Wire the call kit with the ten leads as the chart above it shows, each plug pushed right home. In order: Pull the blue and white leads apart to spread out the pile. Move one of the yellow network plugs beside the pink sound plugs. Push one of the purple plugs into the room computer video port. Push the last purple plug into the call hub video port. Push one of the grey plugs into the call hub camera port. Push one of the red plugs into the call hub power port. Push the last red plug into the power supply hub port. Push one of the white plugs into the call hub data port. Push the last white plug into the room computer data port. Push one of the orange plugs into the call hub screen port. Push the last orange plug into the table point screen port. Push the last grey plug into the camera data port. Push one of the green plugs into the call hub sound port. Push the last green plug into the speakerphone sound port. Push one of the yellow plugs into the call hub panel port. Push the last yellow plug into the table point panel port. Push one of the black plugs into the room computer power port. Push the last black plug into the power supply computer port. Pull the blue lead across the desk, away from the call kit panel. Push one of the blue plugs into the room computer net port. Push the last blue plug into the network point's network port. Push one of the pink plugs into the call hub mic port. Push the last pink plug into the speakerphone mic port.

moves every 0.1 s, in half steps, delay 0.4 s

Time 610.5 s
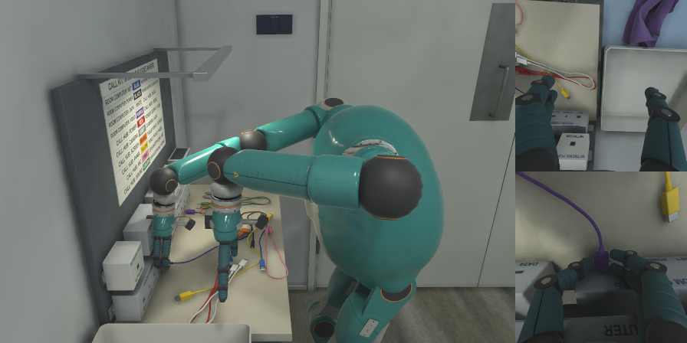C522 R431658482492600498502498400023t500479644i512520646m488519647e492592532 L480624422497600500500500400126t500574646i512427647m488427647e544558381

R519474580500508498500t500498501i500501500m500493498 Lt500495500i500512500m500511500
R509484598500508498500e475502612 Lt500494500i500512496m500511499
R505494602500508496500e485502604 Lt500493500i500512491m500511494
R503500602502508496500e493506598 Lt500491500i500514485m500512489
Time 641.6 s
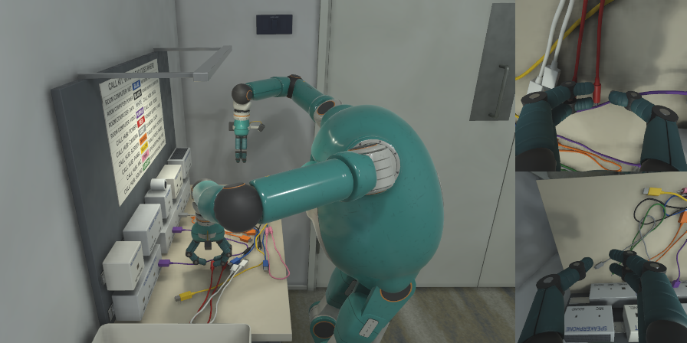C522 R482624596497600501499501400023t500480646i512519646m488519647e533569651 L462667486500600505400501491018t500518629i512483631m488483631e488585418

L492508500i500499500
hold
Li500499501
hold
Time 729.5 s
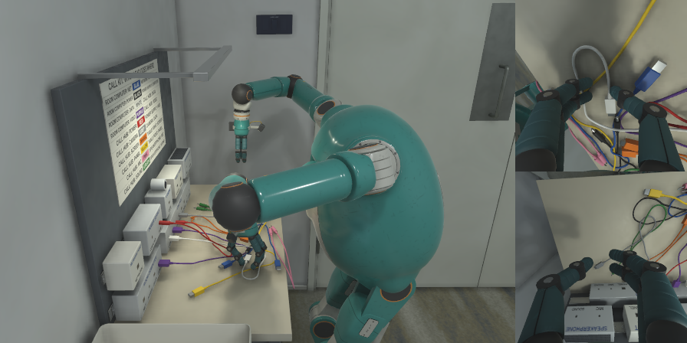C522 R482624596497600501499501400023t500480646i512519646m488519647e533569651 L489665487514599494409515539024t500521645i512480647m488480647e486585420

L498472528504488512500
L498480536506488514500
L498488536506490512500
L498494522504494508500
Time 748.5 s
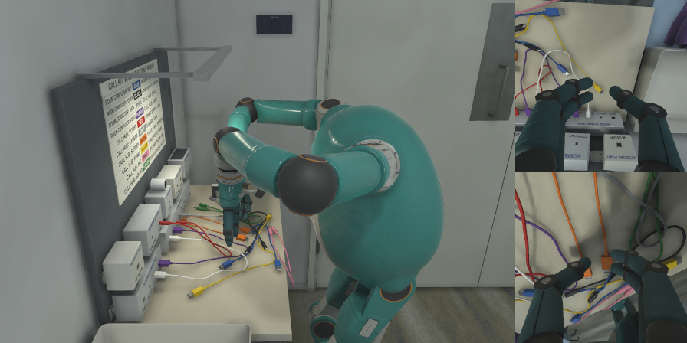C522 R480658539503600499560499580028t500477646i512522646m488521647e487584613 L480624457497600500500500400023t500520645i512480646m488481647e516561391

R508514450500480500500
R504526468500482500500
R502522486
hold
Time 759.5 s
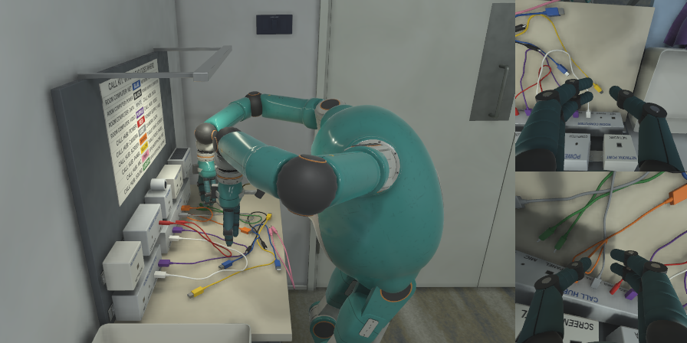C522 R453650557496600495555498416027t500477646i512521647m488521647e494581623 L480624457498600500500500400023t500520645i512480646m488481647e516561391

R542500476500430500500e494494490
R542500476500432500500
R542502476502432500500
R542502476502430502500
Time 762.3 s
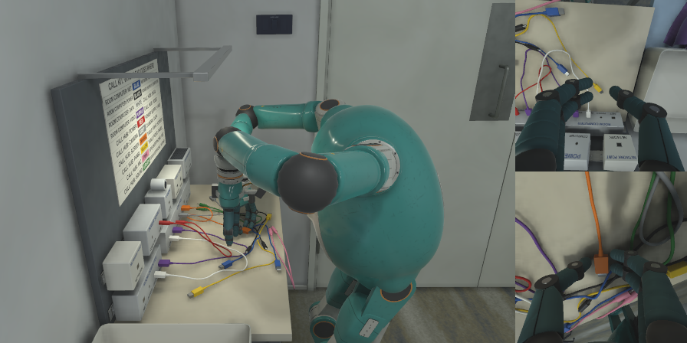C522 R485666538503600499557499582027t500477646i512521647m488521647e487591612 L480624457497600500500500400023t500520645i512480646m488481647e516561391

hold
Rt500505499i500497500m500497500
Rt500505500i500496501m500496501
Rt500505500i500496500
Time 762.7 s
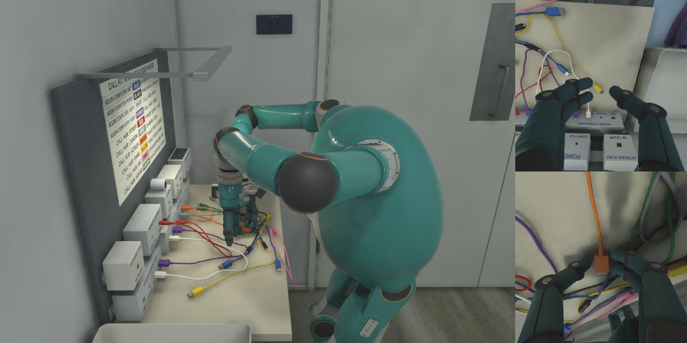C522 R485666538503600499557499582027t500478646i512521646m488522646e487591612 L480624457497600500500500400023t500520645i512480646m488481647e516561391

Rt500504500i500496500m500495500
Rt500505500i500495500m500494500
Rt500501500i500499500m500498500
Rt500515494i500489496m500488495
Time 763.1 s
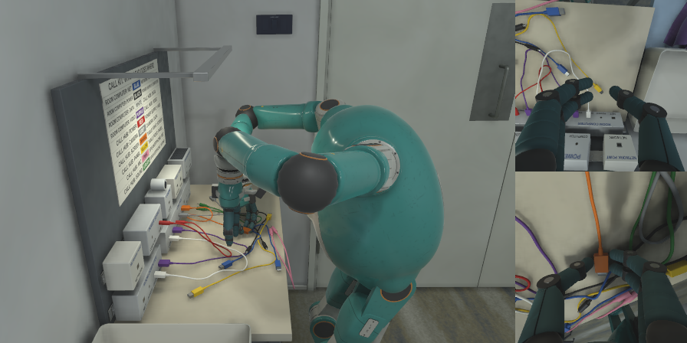C522 R485666538503600499557499582021t500481645i512520646m488520647e487591612 L480624457497600500500500400023t500520645i512480646m488481647e516561391

Rt500528485i500478491m500477490
Rt500536477i500471486m500470485
Rt500535479i500472487m500471486
Rt500534479
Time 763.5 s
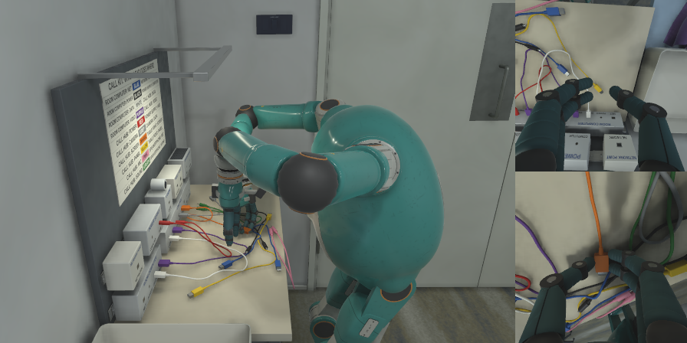C522 R485666538503600499557499582018t500483646i512518647m488518647e487591611 L480624457497600500500500400023t500520645i512480646m488481647e516561391

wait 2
R500474502500510500500
R496452504500522500500
R486462510500540500500
R478488516500558498500
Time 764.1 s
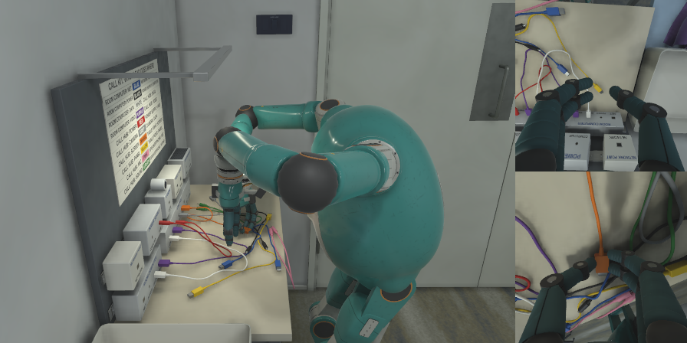C522 R485666538503600499557499582014t500485645i512517646m488517647e487591611 L480624457497600500500500400023t500520645i512480646m488481647e516561391

R474486516500568498500
R476468514500568498500
R478456514500568500500
R476456514500568500500e508470514
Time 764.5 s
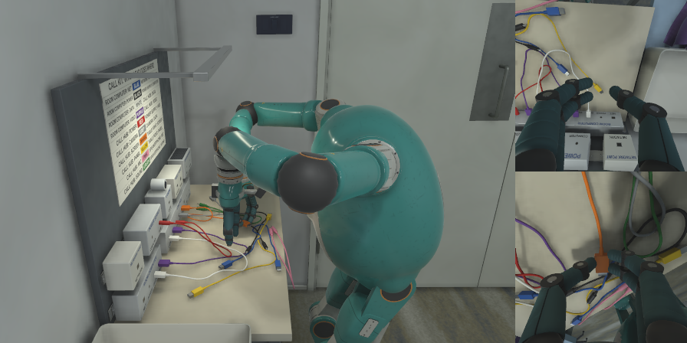C522 R484659539502600499570499572014t500485645i512517646m488517647e488587613 L480624457497600500500500400023t500520645i512480646m488481647e516560391

R474460514500568498500e508470512
R472464516500568498500
R470466518500568498500
R466466520500568500500
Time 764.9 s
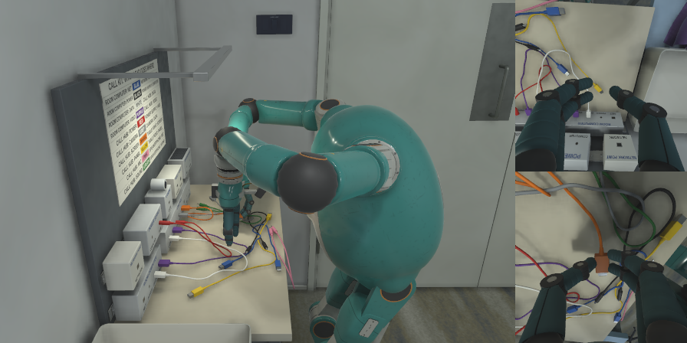C522 R479654543502600497596499529014t500486645i512517646m488517647e490585617 L480624457497600500500500400023t500520645i512480646m488481647e516561391

R466468520500568500500
R464472520500568500500
R462474520500568500500
R458476518500568500500
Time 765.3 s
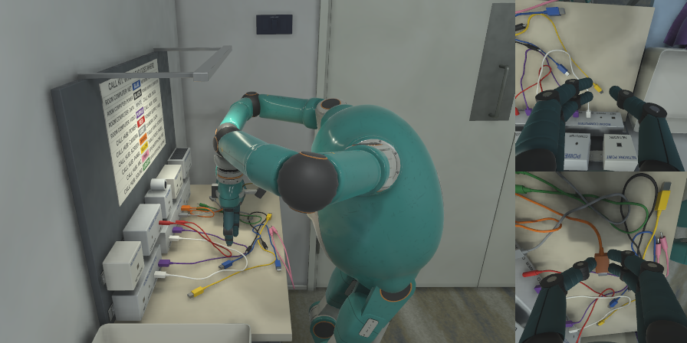C522 R473645546501600496598498478014t500486645i512517646m488517647e492580620 L480624457497600500500500400023t500520645i512480646m488481647e516560391

R456480516498568500500e502484500
R456482514498568500500e500484498
R454484514500568500500e496488494
R452488512500566500500
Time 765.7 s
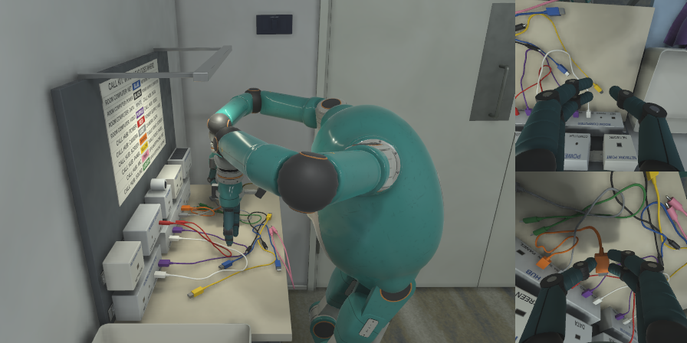C522 R465639550499600496575498433014t500486645i512517646m488517647e493577622 L480624457497600500500500400023t500520645i512480646m488481647e516560391

R444490510500558502500
R438490511500546502500
R438494511500526500500
R442496508
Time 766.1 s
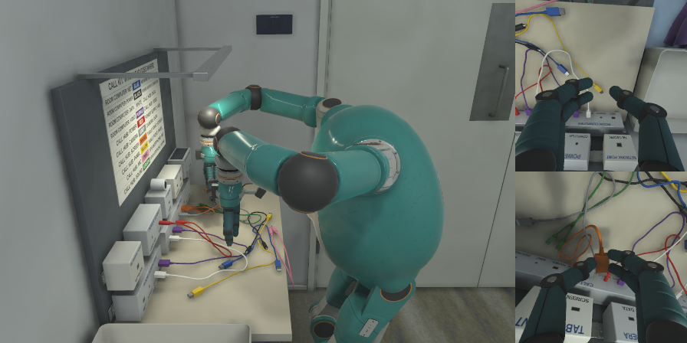C522 R455635554497600497532498405014t500486645i512517646m488517647e493574621 L480624457497600500500500400023t500520645i512480646m488481647e516560391

R464498504
R488498502
hold
hold
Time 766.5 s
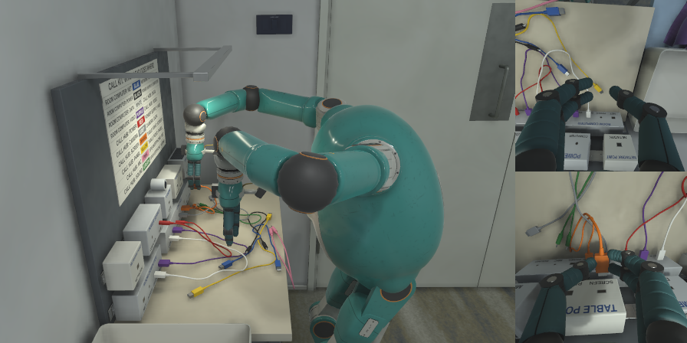C522 R443633556496600498499498400014t500486645i512517646m488517647e490574617 L480624457497600500500500400023t500520645i512480646m488481647e516560391

hold
R494502500
R486502500498498500500
R486500500
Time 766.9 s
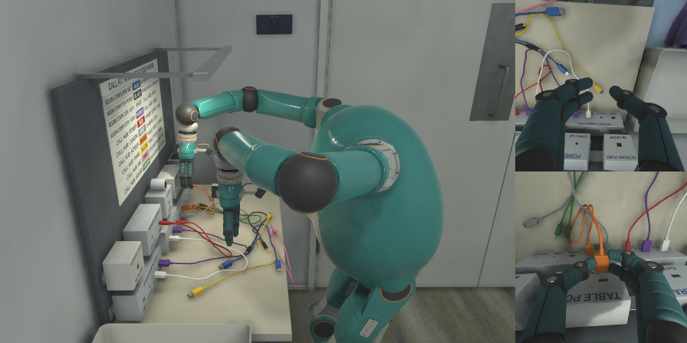C522 R438633557496600498499498400014t500486645i512517646m488517647e489574615 L480624457497600500500500400023t500520645i512480646m488481647e516560391

R488500500
R488500500
R490500500
hold
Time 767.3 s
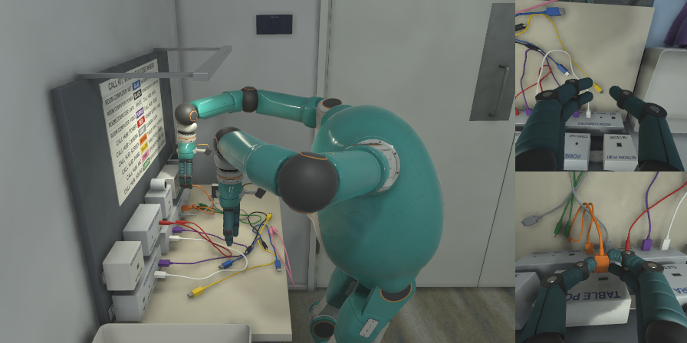C522 R437633557496600497500497400014t500486645i512517646m488517647e489575614 L480624457497600500500500400023t500520645i512480646m488481647e516560391

R494500500
hold
hold
R488500500
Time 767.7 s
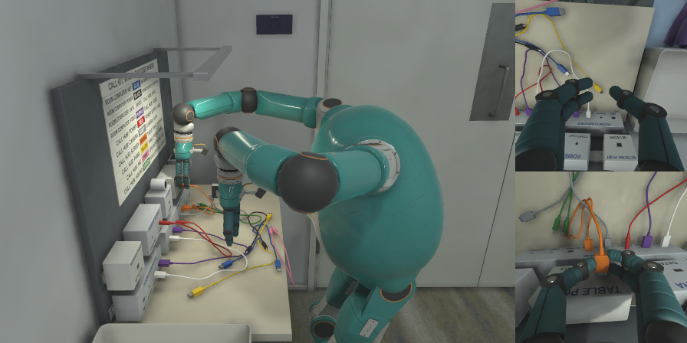C522 R435633557496600497500497400014t500486645i512517646m488517647e488575613 L480624457497600500500500400023t500520645i512480646m488481647e516560391

R482500500
R476498500
R474500500
R480500500
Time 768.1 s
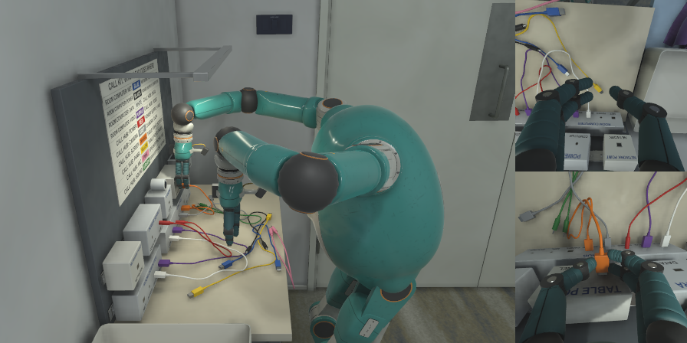C522 R435633557496600497500497400014t500486645i512517646m488517647e488575613 L480624457497600500500500400023t500520645i512480646m488481647e516560391

R482500502500502504500
hold
hold
R492500500
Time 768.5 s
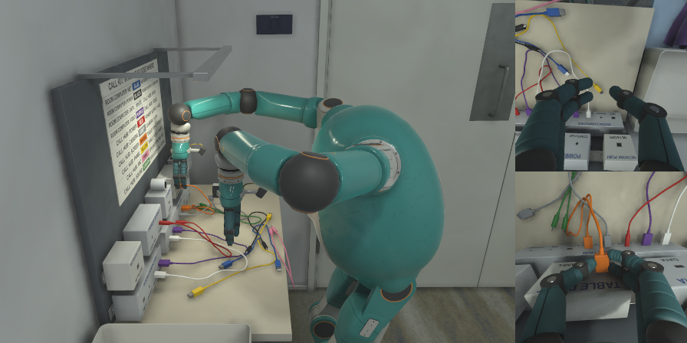C522 R433633557497600497500497400014t500485645i512517646m488517647e487575611 L480624457497600500500500400023t500520645i512480646m488481647e516560391

R502500500
R502500500e504492506
R502500500
hold
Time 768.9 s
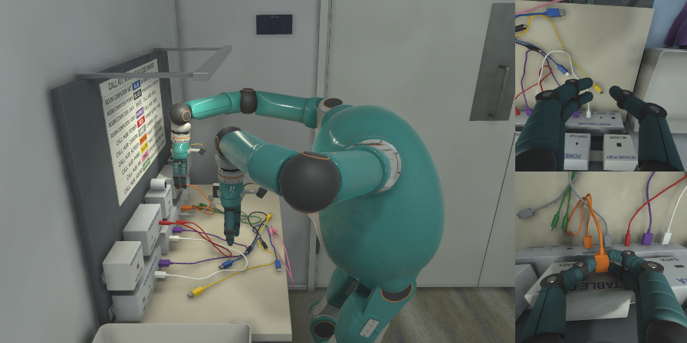C522 R433633557496600497500497400014t500486645i512517646m488517647e487575611 L481624457497600500500500400023t500520645i512480646m488481647e516560391

hold
Rt500526486i500479491m500478490
Rt500509497i500492498m500492498
Rt500499500i500501500m500501500
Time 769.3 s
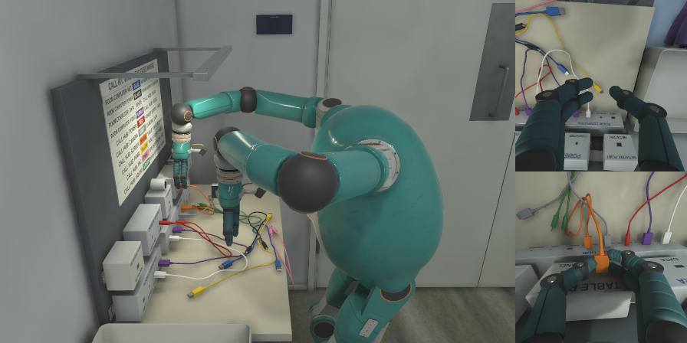C522 R433633557495600497500497400014t500486645i512517646m488517647e487574612 L480624457497600500500500400023t500520645i512480646m488481647e516560391

Rt500498500i500502500m500502500
Rt500497500i500503500m500503500
Rt500497500i500503500m500503500
hold
Rt500497500i500501500
hold
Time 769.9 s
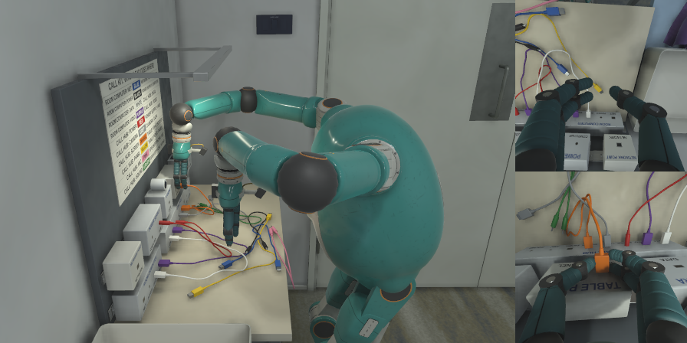C522 R433633557495600497500497400019t500483645i512519647m488519647e488574612 L480624457497600500500500400023t500520645i512480646m488481647e516560391

Rt500498500m500500499
hold
Rt500499500
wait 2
R524480504
R546460514500502500500
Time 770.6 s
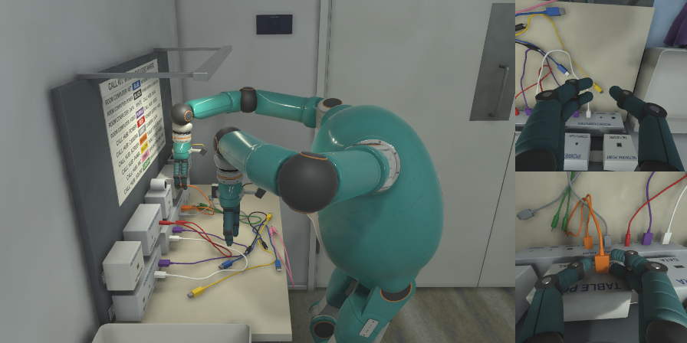C522 R433633557495600497500497400027t500478645i512522647m488521646e488574612 L480624457497600500500500400023t500520645i512480646m488481647e516560391

R548462544500518500500
R541480572500538498500
R529504582500554496500
R519522580502562498500e540496548
R515546572502564498500e534504540
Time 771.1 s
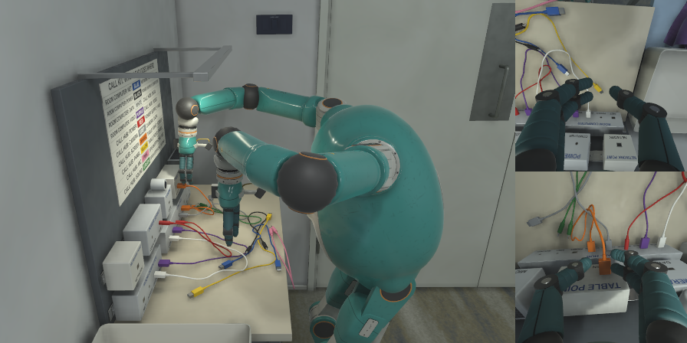C522 R439627559495600497498497400027t500478645i512522647m488521646e490572616 L480624457497600500500500400023t500520645i512480646m488481647e516560391

R513558564502566498500
R515570560500566496500
R510568560500566498500
R512570560500566498500
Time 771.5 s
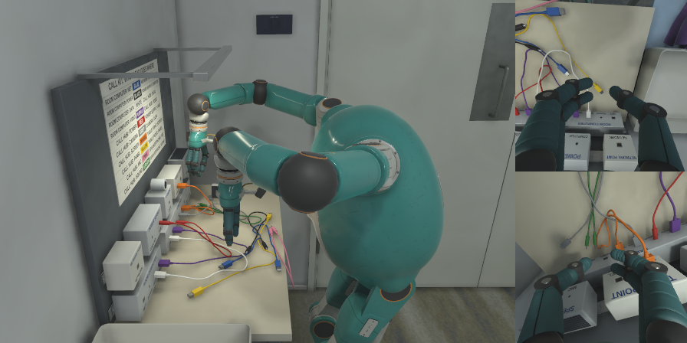C522 R445629576495600500458498409027t500478645i512522647m488521646e499570628 L480624457497600500500500400023t500520645i512480646m488481647e516560391

R512568558500564498500
R510562554500558498500
R508550546500548498500
R504528526500528500500
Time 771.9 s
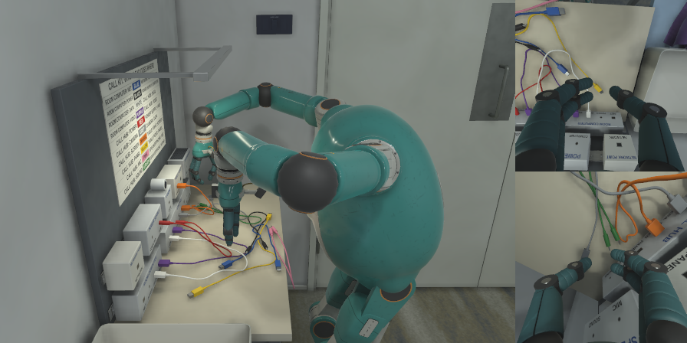C522 R448644589498600503420500440027t500478645i512522647m488521646e505574635 L480624457497600500500500400023t500520645i512480646m488481647e516560391

R500510508e500496500
hold
R500498498500500500500
hold
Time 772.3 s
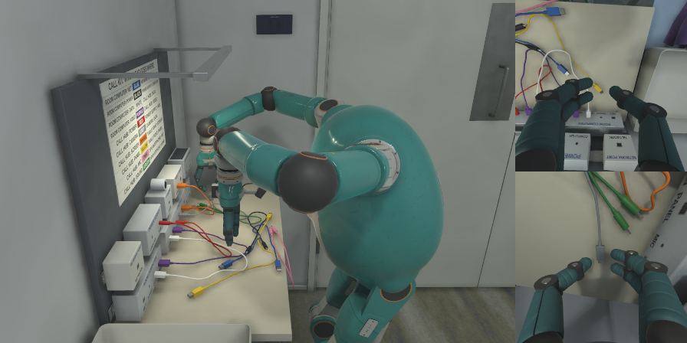C522 R450656600500600503403501475027t500478645i512522647m488521646e509579639 L480624457497600500500500400023t500520645i512480646m488481647e516560391

R500500500
hold
R500500500
R500504500
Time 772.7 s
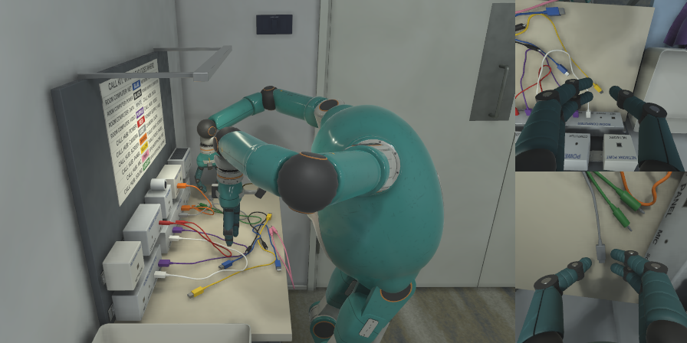C522 R450656600500600503403501477027t500478645i512522647m488521646e510578639 L480624457497600500500500400023t500520645i512480646m488481647e516560391

R500522500500496500500
R502542498500494500500
R502546498
R500540500
R500522500
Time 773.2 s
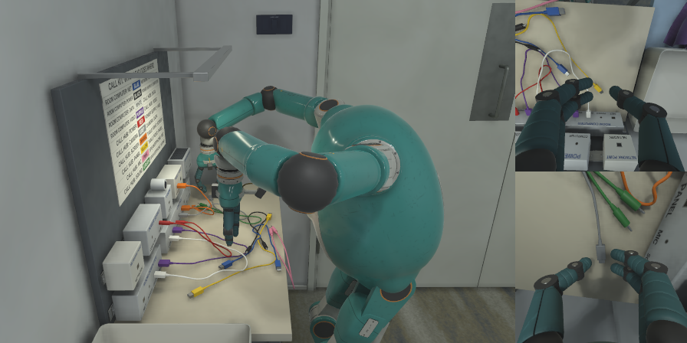C522 R450657600500600503403500477027t500478645i512522647m488521646e510579639 L480624457497600500500500400023t500520645i512480646m488481647e516560391

hold
hold
hold
hold
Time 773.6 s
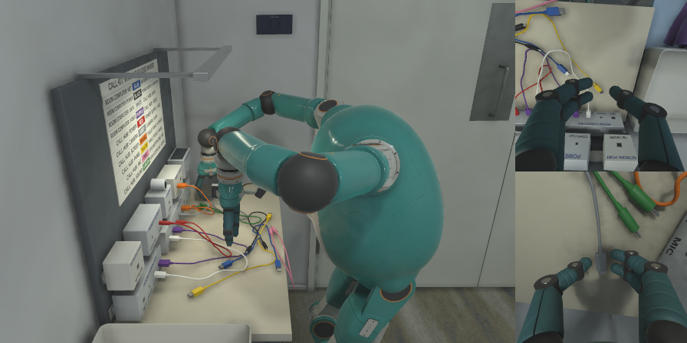C522 R450666600500600503403501474027t500478645i512521646m488521646e508583638 L480624457497600500500500400023t500520645i512480646m488481647e516560391

Rt500504500i500496500m500496500
hold
Rt500504500i500496500m500496500
Rt500504500i500496500m500496500
Rt500504500i500496500m500496500
Rt500504500i500496500m500496500
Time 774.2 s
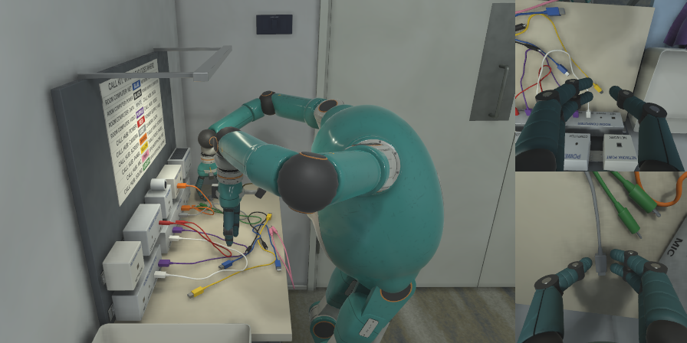C522 R450666600500600503403500474024t500479645i512520646m488520646e508583638 L480624457497600500500500400023t500520645i512480646m488481647e516560391

Rt500499500i500496500m500496500
Rt500506498i500496499m500496499
Rt500519491i500486494m500486494
Rt500531482i500478489m500477489
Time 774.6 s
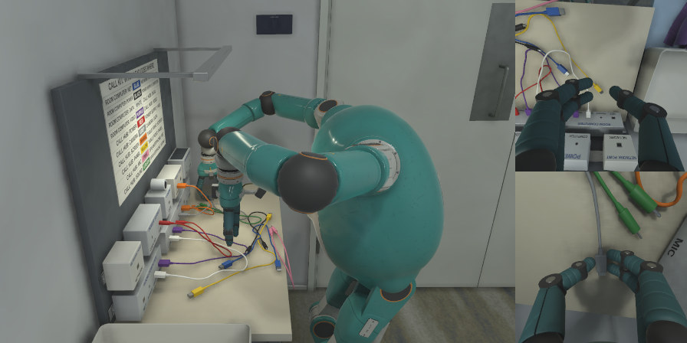C522 R451666600500600503403501474015t500483645i512515646m488515647e508583638 L480624457497600500500500400023t500520645i512480646m488481647e516560391

R502502500t500533480i500474487m500474487
Rm500474487
Ri500474487m500474486
hold
hold
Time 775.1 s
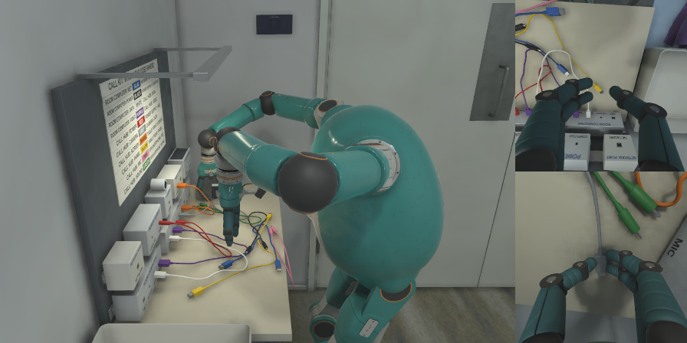C522 R450666600500600503403500474011t500486644i512514646m488514646e508583638 L480624457497600500500500400023t500520645i512480646m488481647e516560391

R502466498
R508434494502494500500
R526420472500478500500
R548430450500462500500
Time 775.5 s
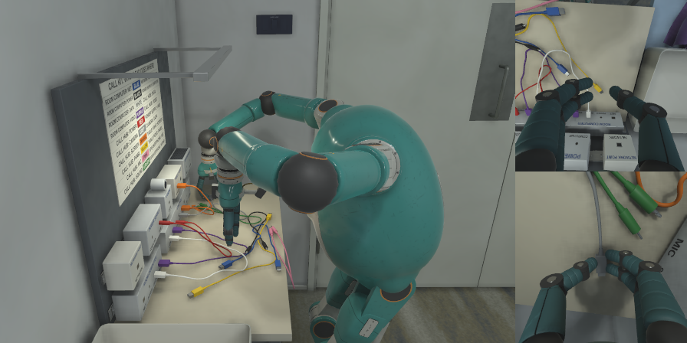C522 R451666600500600503403500474010t500486644i512514646m488513646e508583638 L480624457497600500500500400023t500520645i512480646m488481647e516560391

R555440432500452502500
R555448422500450502500e494472492
R551454416500450500500
R547456412500452500500
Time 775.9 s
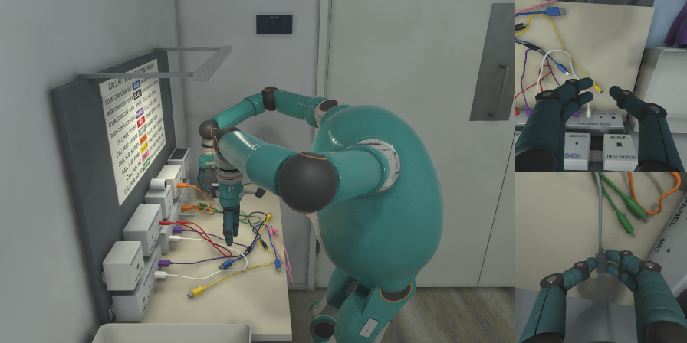C522 R453655597499600503405500468010t500486644i512514646m488513646e510578640 L480624457497600500500500400023t500520645i512480646m488481647e516560391

R533460406498452500500
R519466402498450500500
R501474396498450498500
R485478394498452500500e435498425
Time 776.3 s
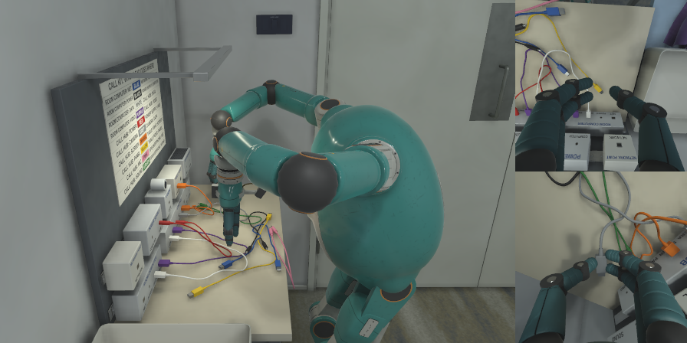C522 R465643581497600503423499436010t500486644i512514646m488513646e510572639 L480624457498600500500500400023t500520645i512480646m488481647e516561391

R469484396498452500500e437498417
R455488402498450500500
R439492413498452500500
R423494425498454502500
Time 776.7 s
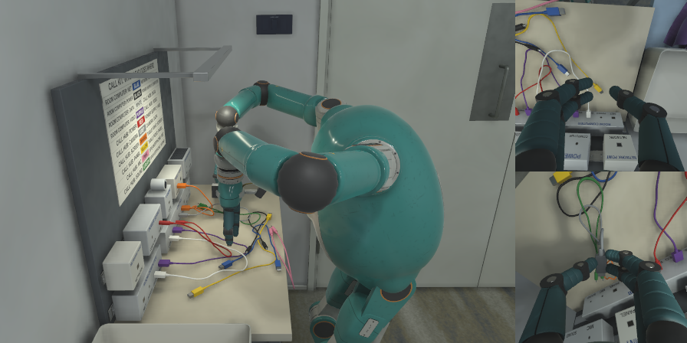C522 R469636560496600501451498413010t500486644i512514646m488513646e499572629 L480624457497600500500500400023t500520645i512480646m488481647e516560391

R413498437498468502500
R412500449498486502500
R422500461498496502500
R440502470
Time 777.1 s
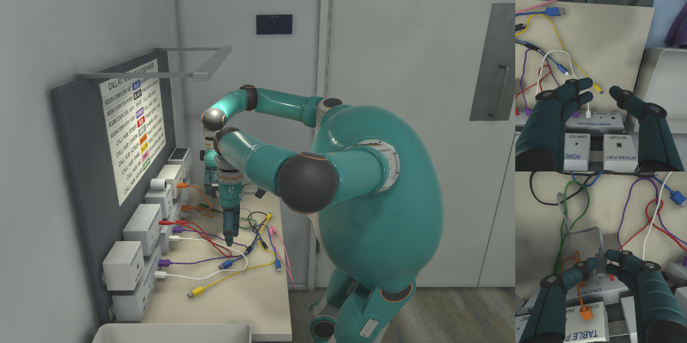C522 R460633539497600498486498401010t500486644i512514646m488513646e487573610 L480624457497600500500500400023t500520645i512480646m488481647e516561391

R468500484t500530482i500473486
R490500496
R498500502
hold
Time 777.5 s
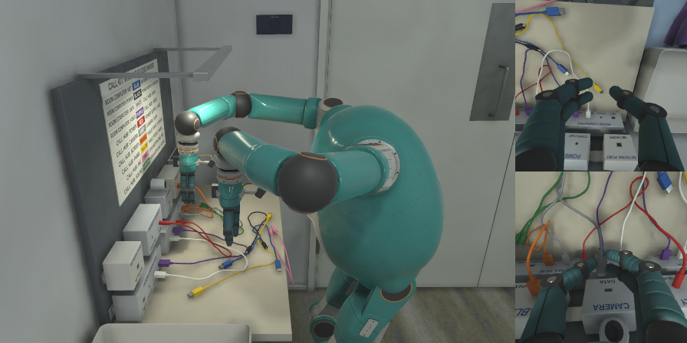C522 R442633527497600497501497400010t500486644i512514646m488513646e481575594 L480624457497600500500500400023t500520645i512480646m488481647e516560391

hold
hold
hold
R494500500
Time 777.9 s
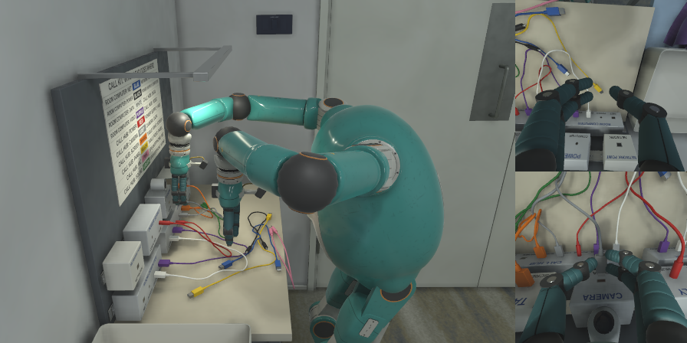C522 R438633525496600496501496400010t500486644i512514646m488513646e480575590 L480624457497600500500500400023t500520645i512480646m488481647e516560391

R488500500
R486500500
R488500500
R488500500
R490500500
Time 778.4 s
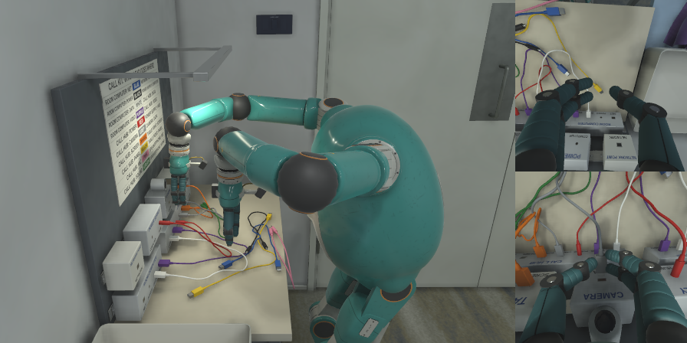C522 R437633525496600496501496400010t500486644i512514646m488513646e480576590 L480624457497600500500500400023t500520645i512480646m488481647e516560391

hold
R494500500
hold
hold
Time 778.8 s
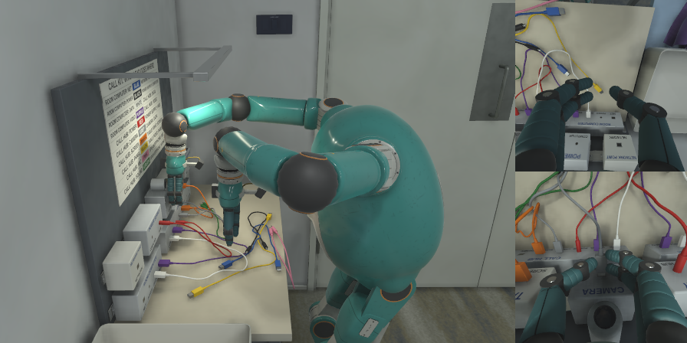C522 R434633525497600496501496400010t500486644i512514646m488513646e479576588 L480624457497600500500500400023t500520645i512480646m488481647e516561391

hold
R488500500
R482500500500500502500
R476500500
R474500502
R478500502
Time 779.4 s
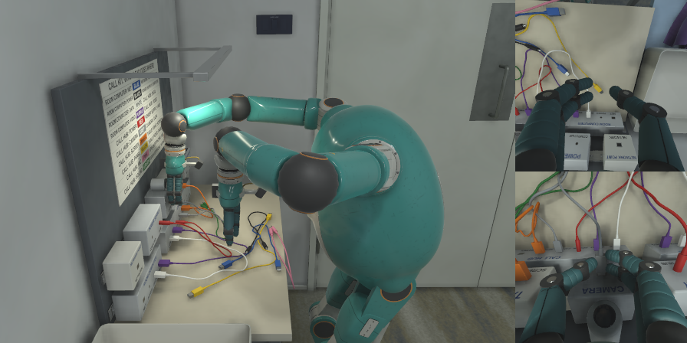C522 R434633525497600496501496400010t500486644i512514646m488513646e479576588 L480624457497600500500500400023t500520645i512480646m488481647e516561391

Rt500532481i500474487m500474487e500492494
hold
hold
R492500500
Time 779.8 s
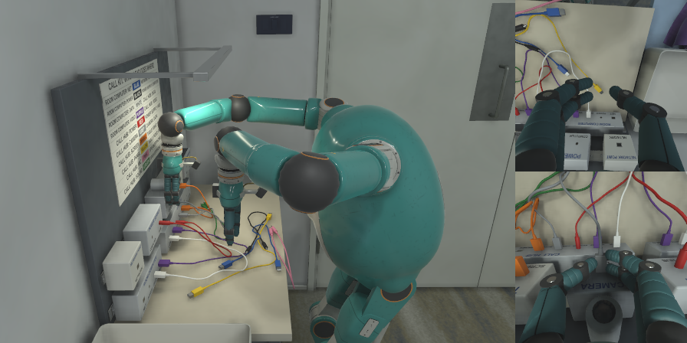C522 R432633525497600497501497400010t500486644i512514646m488513646e479576586 L480624457497600500500500400023t500520645i512480646m488481647e516560391

R502500500
R502500500
hold
hold
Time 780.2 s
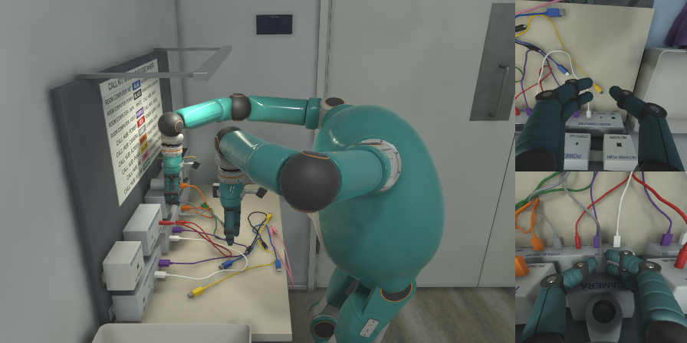C522 R432633525497600497502497400010t500486644i512514646m488513646e479575586 L481624457497600500500500400023t500520645i512480646m488481647e516560391

R500500500t500525487i500480491m500480491
Rt500509497i500493498m500493498
Rt500499500i500501500m500501500
Rt500498500i500502500m500502500
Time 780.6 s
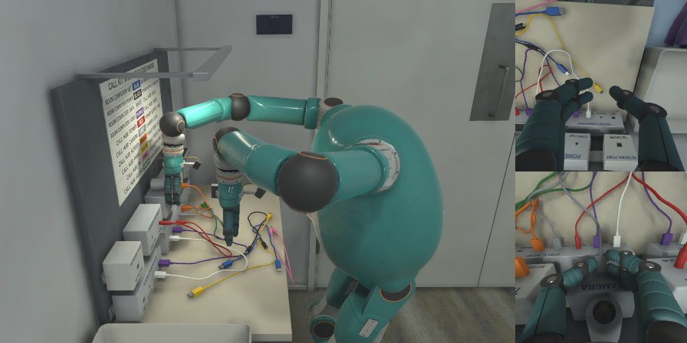C522 R433633525496600496501496400010t500486644i512514646m488513646e479575587 L480624457497600500500500400023t500520645i512480646m488481647e516560391

Rt500497499i500503499m500503499
Ri500502500
Rt500499500
Ri500501500m500502500
Rt500498501i500502500m500502501
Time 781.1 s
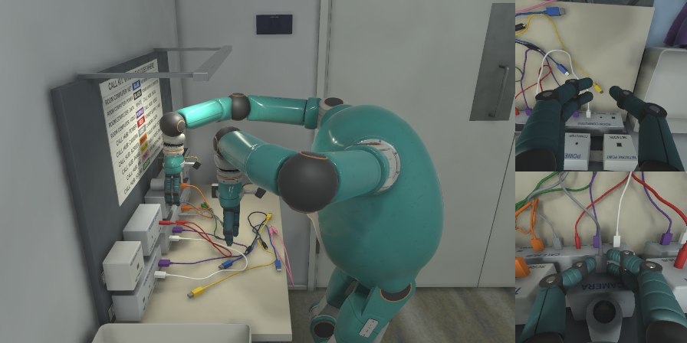C522 R433633525496600496501496400015t500484645i512516646m488516647e479575587 L480624457497600500500500400023t500520645i512480646m488481647e516560391

Rt500498501
Rt500498501
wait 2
R524480502t500499500 L482492500500496500500
R548462510 L466492502500492500500
R562462531502500500500 L458522506500476500500
R564476557 L458560506500460500500
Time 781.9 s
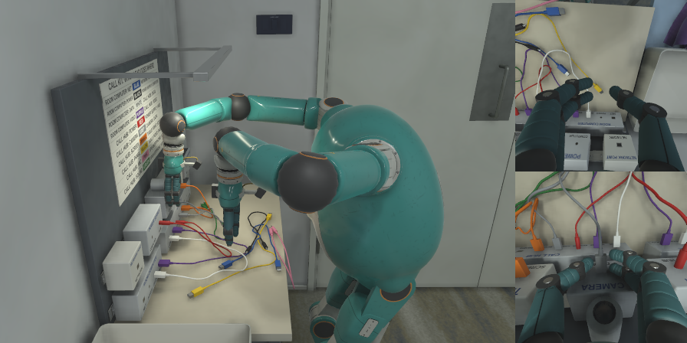C522 R433633525496600496501496400022t500480645i512519646m488519647e479575587 L480624457497600500500500400023t500520645i512480646m488481647e516560391

R563488573502502498500e529484586 L456578506500452500500
R559494582e537486588 L454578506500450500500
R559498584e543490586 L454576506500450500500
R559498584502500498500 L456570506500452502500
